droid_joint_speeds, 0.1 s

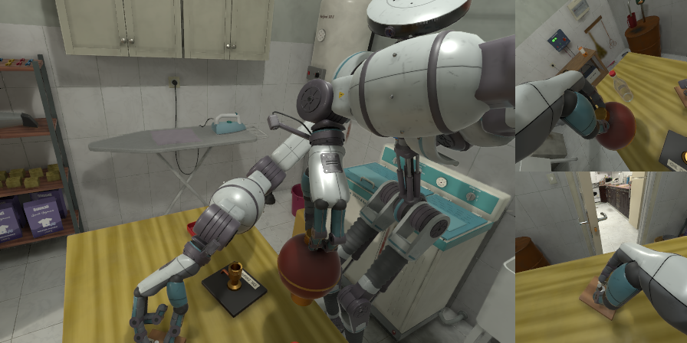R joints 69 -2 -56 77 10 -61 89, 810 311 53, 12 61 -79, 97 -25 -5, 12, tips 21 35 153, 23 81 155, 9 54 92. L joints -19 125 42 137 85 -101 150, 508 334 290, -1 1 -100, -17 -99 0, 27, tips 20 -33 153, 29 -81 155, 5 -80 154. Torso joints 469. Camera 778 709 639, -31 -83 -45, -95 31 9

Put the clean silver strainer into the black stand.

[0.00, 0.00, 0.00, 0.01, 0.00, 0.00, 0.00, 0.95, 0.000, 0.011, -0.004, 0.000, -0.013, 0.000, 0.000, 0.000, 0.000, 0.00, 0.00, 0.00, 0.01, 0.00, 0.00, 0.01, 0.90, 0.000, 0.000, 0.000, 0.000, 0.000, 0.000, 0.000, 0.000, 0.000, 0.000]
